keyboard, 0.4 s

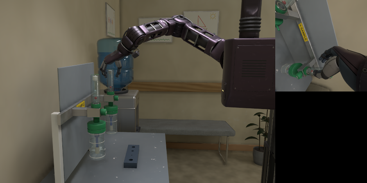R -114 99 1032, -7 90 42, -99 0 -16, 35, tips 14 17 104, 17 64 105, 4 64 105, -10 64 102, -23 66 92. Base. Camera 519, 0 16 99, 100 0 0

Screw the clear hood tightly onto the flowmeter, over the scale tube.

> a6 w48 z2 thumb -2 -3 0
